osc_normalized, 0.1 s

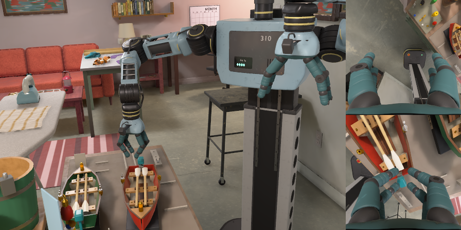R 384 -348 156, 0 -2 -100, 26 -96 2, 17, tips 19 -17 131, 19 17 131, -19 16 131, -19 -16 131. L 508 226 470, 0 0 -100, 0 -100 0, 112, tips 19 66 131, 19 -66 131, -19 -66 131, -19 66 131. Base. Camera 1258 401 678, -79 -52 -32, -54 84 -4

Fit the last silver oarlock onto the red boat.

[-0.149, -0.014, -0.003, -0.005, -0.010, -0.178, 0.69, 0.000, 0.000, 0.000, 0.000, 0.000, 0.000, 0.000, 0.000, 0.000, 0.000, 0.000, 0.000, 0.000, 0.000, 0.000, 0.000, 0.000, 0.000, -1.00, 0.000, 0.000, 0.000, 0.000, 0.000, 0.000, 0.000, 0.000, 0.000, 0.000, 0.000, 0.000, 0.000, 0.000, 0.000]
